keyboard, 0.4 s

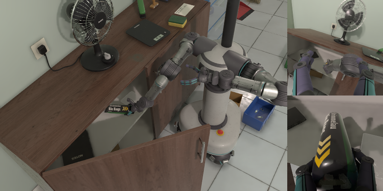R -217 1218 949, -71 67 22, 30 1 95, 37, tips 0 -25 95, 8 27 97, -8 19 97. L 99 842 839, -94 7 35, 33 -16 93, 82, tips 0 47 96, 8 -46 97, -8 -46 97. Camera 1728, -7 75 65, 100 10 0

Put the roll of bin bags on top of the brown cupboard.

R> d36 r22 s63 k1 q13 j1 x15 L> s1 x29 thumb 0 -11 0 index 0 14 0 middle 0 14 0
